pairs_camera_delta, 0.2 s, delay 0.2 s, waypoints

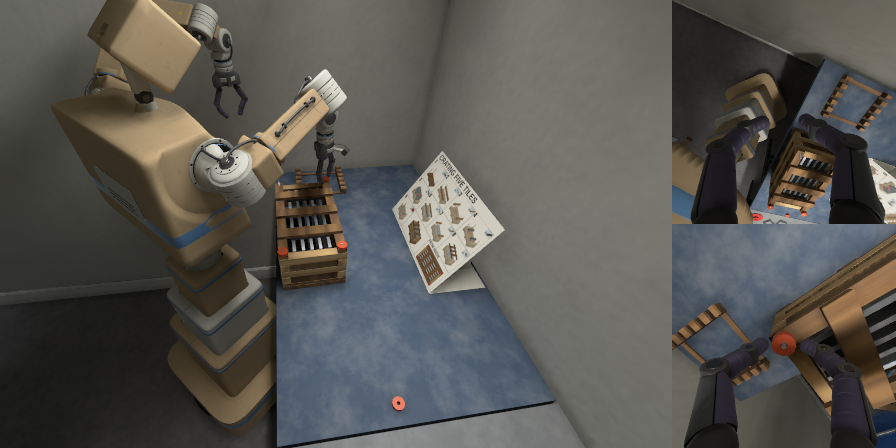R -39 -174 1142, -2 74 67, -44 60 -67, 36, tips 0 -26 146, 0 26 147. L -378 -408 1132, -2 74 67, 84 -35 41, 34, tips 0 26 146, 0 -25 146. Base. Camera 821, 2 -74 -68

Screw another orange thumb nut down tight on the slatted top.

R: position x=+0 y=-1 z=+0 rotation rx=+1.0 ry=-41.4 rz=-37.7 grip=-1 thumb thumb_x=+0 thumb_y=+1 thumb_z=+0 index index_x=+0 index_y=+0 index_z=+0 | L: position x=+0 y=+0 z=+0 rotation rx=-0.1 ry=-0.2 rz=+0.2 thumb thumb_x=+0 thumb_y=+0 thumb_z=+0 index index_x=+0 index_y=+1 index_z=+0 | base forward=+0 left=+0 turn_left=+0.1
